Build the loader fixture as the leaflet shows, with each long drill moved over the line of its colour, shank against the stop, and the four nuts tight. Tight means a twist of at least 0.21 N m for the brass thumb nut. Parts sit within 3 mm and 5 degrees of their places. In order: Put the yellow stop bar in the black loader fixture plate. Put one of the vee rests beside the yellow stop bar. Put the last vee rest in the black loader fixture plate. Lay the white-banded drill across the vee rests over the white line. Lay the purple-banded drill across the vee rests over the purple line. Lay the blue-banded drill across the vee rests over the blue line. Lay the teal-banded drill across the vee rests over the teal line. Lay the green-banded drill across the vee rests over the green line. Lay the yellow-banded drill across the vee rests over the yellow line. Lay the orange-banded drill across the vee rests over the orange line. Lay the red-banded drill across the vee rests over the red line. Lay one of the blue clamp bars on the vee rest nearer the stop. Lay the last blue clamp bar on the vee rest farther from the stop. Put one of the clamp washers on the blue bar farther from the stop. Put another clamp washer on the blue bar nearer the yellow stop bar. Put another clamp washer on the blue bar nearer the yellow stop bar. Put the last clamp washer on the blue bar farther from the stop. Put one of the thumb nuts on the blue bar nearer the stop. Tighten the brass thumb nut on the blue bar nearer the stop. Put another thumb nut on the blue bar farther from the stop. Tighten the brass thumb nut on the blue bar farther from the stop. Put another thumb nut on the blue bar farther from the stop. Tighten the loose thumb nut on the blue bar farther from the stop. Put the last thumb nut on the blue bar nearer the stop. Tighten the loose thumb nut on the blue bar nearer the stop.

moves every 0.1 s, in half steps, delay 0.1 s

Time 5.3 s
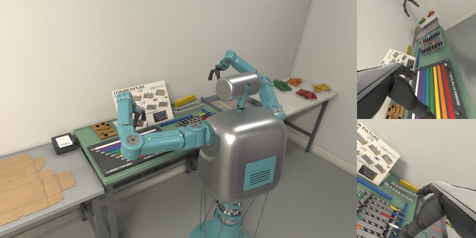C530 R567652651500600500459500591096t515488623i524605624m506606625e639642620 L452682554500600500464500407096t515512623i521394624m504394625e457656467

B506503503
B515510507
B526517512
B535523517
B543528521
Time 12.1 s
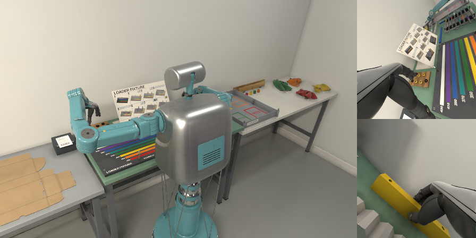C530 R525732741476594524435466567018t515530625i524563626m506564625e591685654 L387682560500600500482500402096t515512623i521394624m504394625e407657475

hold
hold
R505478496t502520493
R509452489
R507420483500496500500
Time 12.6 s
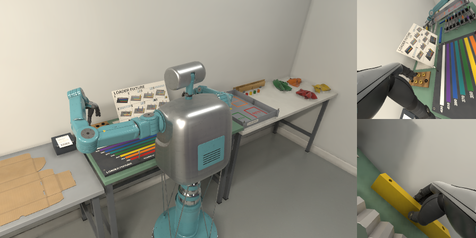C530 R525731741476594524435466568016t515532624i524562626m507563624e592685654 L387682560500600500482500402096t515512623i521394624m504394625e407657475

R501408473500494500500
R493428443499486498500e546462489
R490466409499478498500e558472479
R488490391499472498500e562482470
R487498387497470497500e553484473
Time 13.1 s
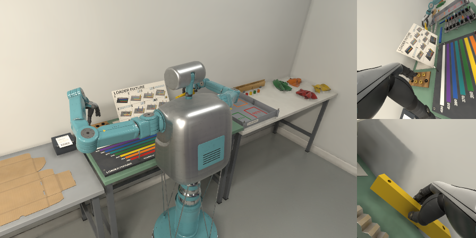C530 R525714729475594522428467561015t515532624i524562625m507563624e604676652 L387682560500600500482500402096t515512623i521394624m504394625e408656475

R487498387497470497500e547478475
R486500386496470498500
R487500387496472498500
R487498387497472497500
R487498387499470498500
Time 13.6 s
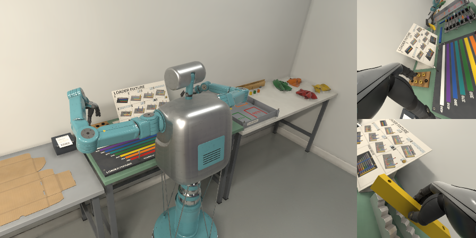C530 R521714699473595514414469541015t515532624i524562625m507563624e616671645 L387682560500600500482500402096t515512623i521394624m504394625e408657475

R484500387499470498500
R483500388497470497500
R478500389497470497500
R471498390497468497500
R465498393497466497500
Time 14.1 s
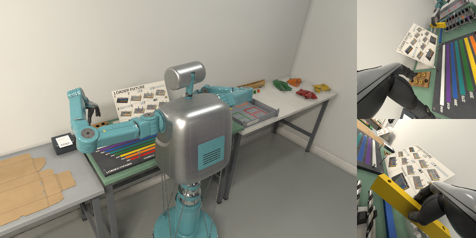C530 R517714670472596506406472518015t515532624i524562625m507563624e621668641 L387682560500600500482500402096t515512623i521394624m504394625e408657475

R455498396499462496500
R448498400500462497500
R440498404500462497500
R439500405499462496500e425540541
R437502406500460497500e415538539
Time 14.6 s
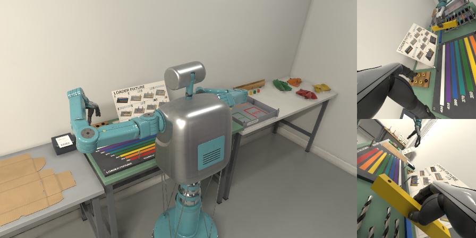C530 R505714643475597497404475487015t515532624i524562625m507563624e612676647 L387682560500600500482500402096t515512623i521394624m504394625e407657475

R442504405500460497500
R449510401500464497500t503521493m499492498
R456514403500468497500
R468516414500472497500
R477516427502476499500
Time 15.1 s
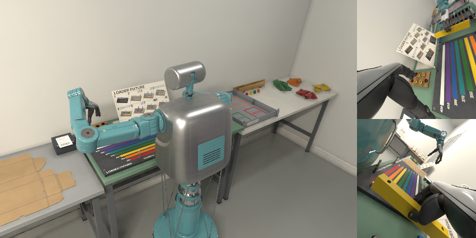C530 R491717618481598490413478456015t515532624i524562625m506563625e589686655 L387682560500600500482500402096t515512623i521394624m504394625e408656475

R484512448500484500500
R490508464500488500500
R494504481
hold
hold
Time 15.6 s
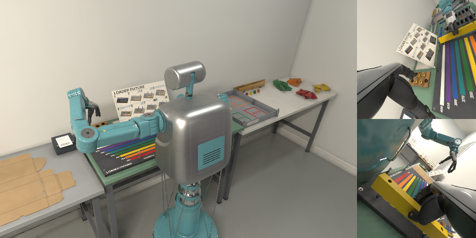C530 R487720605483598489420480444015t515532624i524562625m506563625e578691655 L387682560500600500482500402096t515512623i521394624m504394625e408656475

hold
R502500499502502499500
R500506497507504496500
R500508497510506496500
R500508500
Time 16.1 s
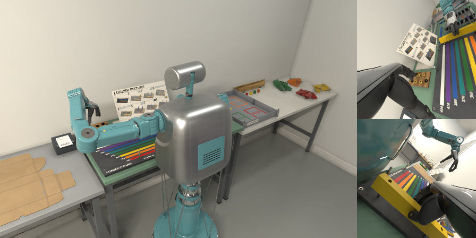C530 R487721605485598492418483445015t515532624i524562625m506563625e577691655 L387682560500600500482500402096t515512623i521394624m504394625e408656475

R500508500
R500508500
R500506500
hold
R500500500502500499500
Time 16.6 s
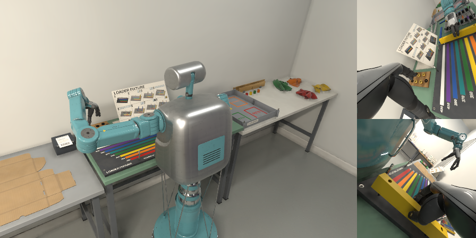C530 R487723605485599494418484446015t515532624i524562625m506563625e577692654 L387682560500600500482500402096t515512623i521394624m504394625e408656475

hold
hold
hold
R500500500
R500504500
R500508500
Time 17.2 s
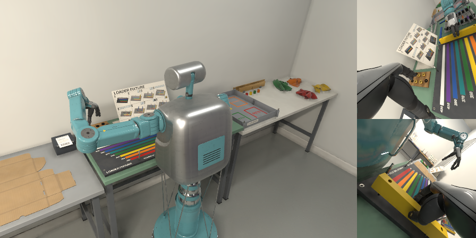C530 R487724605485599494418485445015t515532624i524562625m506563625e576692654 L387682560500600500482500402096t515512623i521394624m504394625e408656475

R500510500
R500508500
R500508500
R500508500500500503500
R502508499
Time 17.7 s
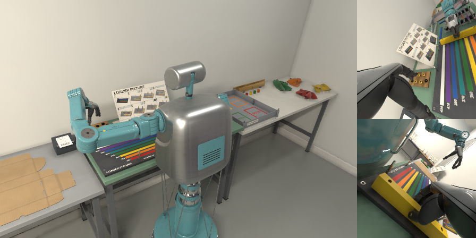C530 R487727605485599494418484445015t515532624i524562625m506563625e577693654 L387682560500600500482500402096t515512623i521394624m504394625e408656475

R502506499t502520493i499490497m499492496
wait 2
Rt501512496i499494498m500495498
Rt500502500i499499500m500499500
Rt500499500i500501500m500501500
Rt500499500i500502500m500501500
Rt500498500i500502500m500502500
Rt500498500i500503500m500503500
Rt500494500i500505500m500506500
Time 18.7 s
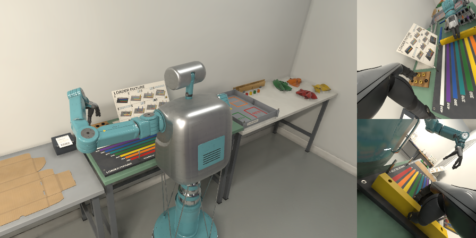C530 R487728605484599494418484445019t515530624i524564626m506565625e578694653 L387682560500600500482500402096t515512623i521394624m504394625e408656475

Rm500504500
hold
Rm501500500
hold
hold
R500494503
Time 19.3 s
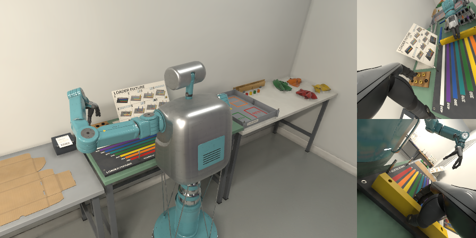C530 R487728605484599494418484445030t514524624i524569626m507569625e578694653 L387682560500600500482500402096t515512623i521394624m504394625e408656475

R502474509500502500500
R509464526500510497500
R524476558500522497500
R535494589502532496500i499501500
R542504607500536494500i499499499
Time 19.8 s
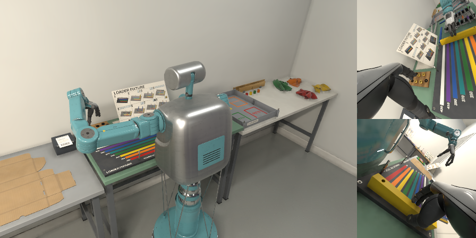C530 R490722612484599495413484454038t515524624i525575627m508580628e581690654 L387682559500600500482500402096t515512623i521394624m504394625e408656475

R545508620502538493500t501499500i498494499m497481496
R543506611500538494500i500499500e567462489
R539504604500538494500m499499499
R536502603502538496500t500499500m500502500
R539502604500538494500i500501500
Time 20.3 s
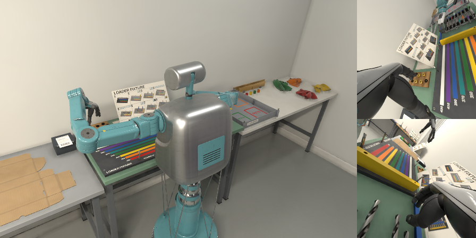C530 R501723640489599500402489485031t515524624i524570626m506569625e600681652 L387682560500600500482500402096t515512623i521394624m504394625e408656475

R541502605500536494500
R539502604499536496500m500501501
R538502605499536496500
R539502604499536496500t500499500m500501500
R539502604499536496500
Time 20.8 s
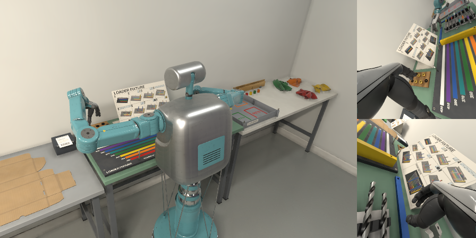C530 R511724668493600502402493518033t515523624i524571626m506571626e608676649 L387682560500600500482500402096t515512623i521394624m504394625e408656475

R541502605499538496500i500501500
R538502605499538496500
R538502605499536496500m500501500
R538502605499536496500
R539502604499536496500t500499500e479498513
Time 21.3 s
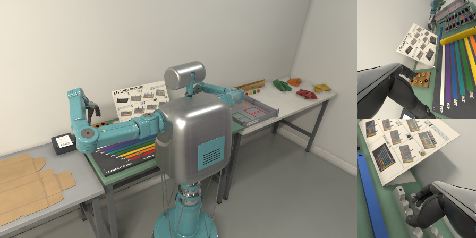C530 R522724695497600501413497549034t515522624i524572626m506572625e608676649 L387682560500600500482500402096t515512623i521394624m504394625e408656475

R535502599500536497500e476496515
R533502590499532498500
R528502579499526498500
R521500558499520498500
R512500529
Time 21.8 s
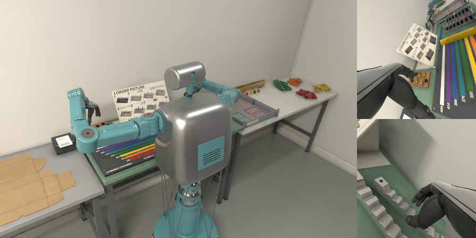C530 R531725718499600499430500571035t515522624i524572626m506572625e602676653 L387682560500600500482500402096t515512623i521394624m504394625e407657475

R504500507502504499500
R500500500
hold
hold
R498512501
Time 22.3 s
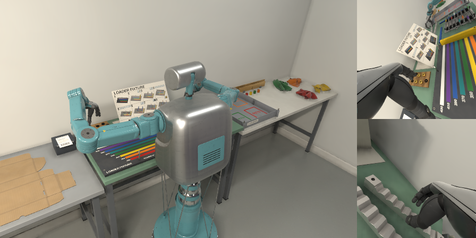C530 R532725721500600500432500574035t515522624i524572626m506572625e600676653 L387682560500600500482500402096t515512623i521394624m504394625e407657475

R498526501
R498538501
R500542500
R500536500
R500526500502498499500
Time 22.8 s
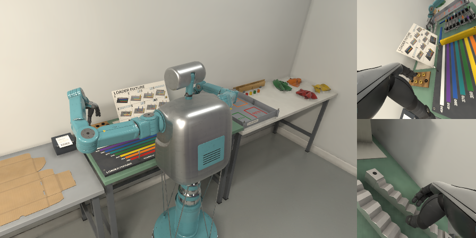C530 R531732721500600499432501574035t515522624i524572626m506572625e599678653 L387682560500600500482500402096t515512623i521394624m504394625e407657475

R498512501
R500506500
hold
Rt500502500i500497500m500499500
Rt500505500i500494500m500495500
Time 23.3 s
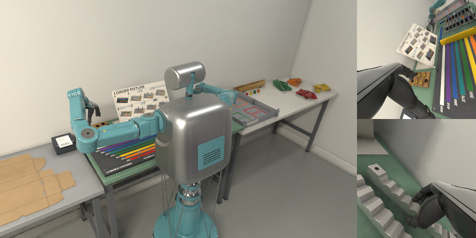C530 R531735721501600500432500573035t515522624i524572626m506572625e599680653 L387682560500600500482500402096t515512623i521394624m504394625e407657475

Rt500505500
Rt500505500i500494500m500495500
Rt500504500i500494500m500495500
Rt500504500i500494500m500495500
Rt500504500i500499499m500495500
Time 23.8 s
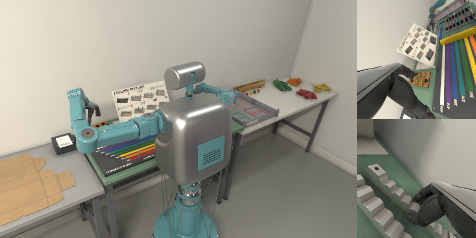C530 R531735721501600500432500573021t515528624i524564626m506565625e599680653 L387682560500600500482500402096t515512623i521394624m504394625e407657475

Rt500504500m500495500
Rt500507498i499494498m500497499
Rt501515495i498488497m499493496
Rt502523491i498484496m499489494
hold
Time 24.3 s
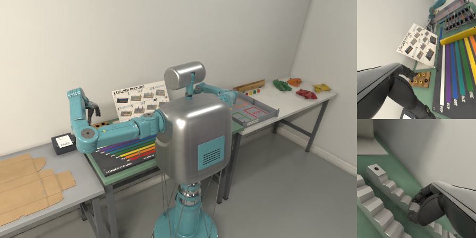C530 R531735721501600500432500573017t515530624i524562626m506562625e599680653 L387682560500600500482500402096t515512623i521394624m504394625e407657475

Rt502524491
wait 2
R500500500500500500500
R500498500
R500480500
R500456500
R498418501
R497390497
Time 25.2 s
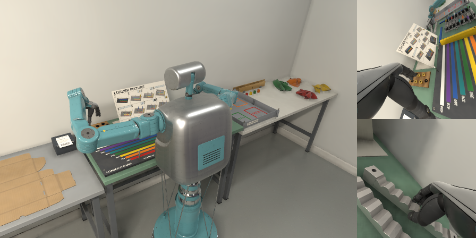C530 R531732721501600500432500573016t514531624i524561626m506562625e599679653 L387682560500600500482500402096t515512623i521394624m504394625e407657475

R493384480500494500500
R485398458500488500500
R475430429500480500500e525472492
R467464407500472500500
R464488394498468501500t504523492i497486495
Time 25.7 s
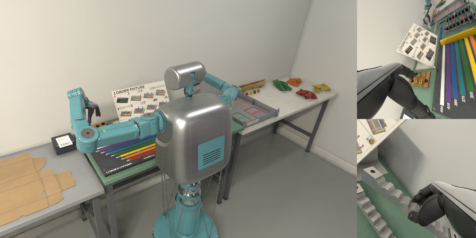C530 R528707713500600501426500568016t514531624i524561626m506563625e603671653 L387682560500600500482500402096t515512623i521394624m504394625e407657475

R461496391498466501500
R461498388498466501500
R461498388497466500500
R461496388499468498500
R460498389500468500500
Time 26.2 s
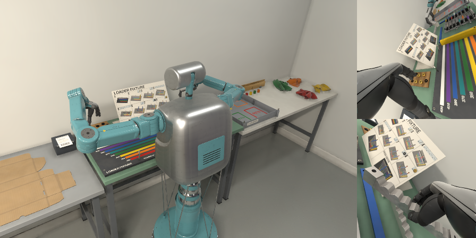C530 R519706685500600501410500543016t515531624i524561626m506562625e608670651 L387682560500600500482500402096t515512623i521394624m504394625e408657475

R458498391498466501500
R457498392497466500500
R452498393497466500500e463508519
R451498394498464501500
R448496397498464501500
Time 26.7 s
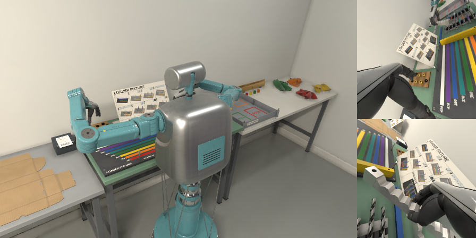C530 R508706656500600500401500515016t515531624i524561626m506562625e602672653 L387682560500600500482500402096t515512623i521394624m504394625e408656475

R444496398500464500500
R441496401500464500500
R438498400498462501500
R439498402498462501500
R439500402500464500500e393508508
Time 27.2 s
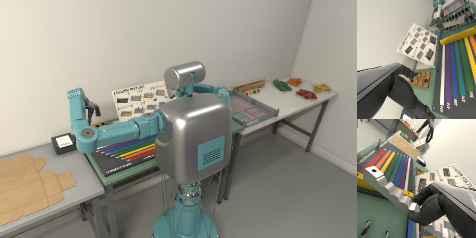C530 R493706630500600500402500482016t515531624i524561626m506562625e582677659 L387682560500600500482500402096t515512623i521394624m504394625e408656475

R443506401500464500500
R446512401498466501500
R455514412498470501500t504524491
R464514425500474500500
R476510444500480500500
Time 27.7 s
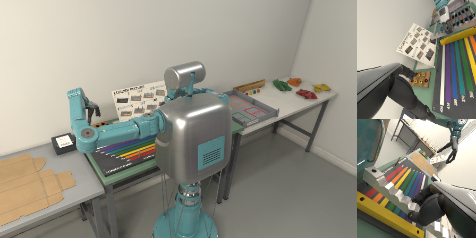C530 R479709605500600500412500452016t515531624i524561626m506562625e556681658 L387682560500600500482500402096t515512623i521394624m504394625e408656475

R485506458498488501500
R496504471497492500500
R504500483t509523492
hold
hold
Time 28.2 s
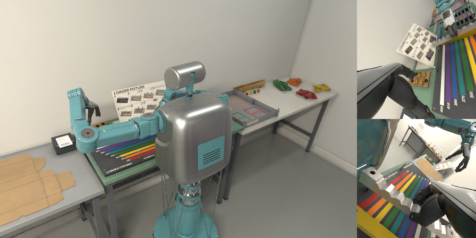C530 R474712597500600501418500443016t511531624i523561626m506563625e547683655 L387682560500600500482500402096t515512623i521394624m504394625e408656475

R508496491499502498500t511524491m500488495
R511498488498508501500
R514500485500512503500
R515502484501514504500t506523492
R515502484501512502500
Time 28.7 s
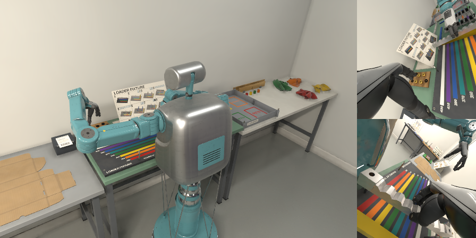C530 R474712596498600501414499449016t511531624i523561626m507564625e547684655 L387682560500600500482500402096t515512623i521394624m504394625e408656475

R514504485500510500500
R509504489
R508506491t511523492
hold
hold
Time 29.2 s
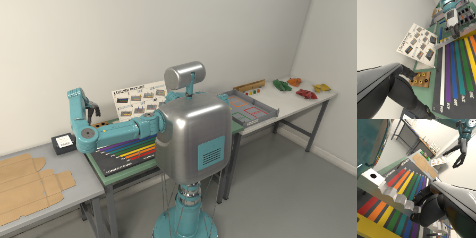C530 R475715595497600502411498454015t508531623i523560626m507564626e548686654 L387682560500600500482500402096t515512623i521394624m504394625e408656475

hold
R506488498504490505500
R506480500507482508500
R505474503508476512500t512523491
R505474503508476512500
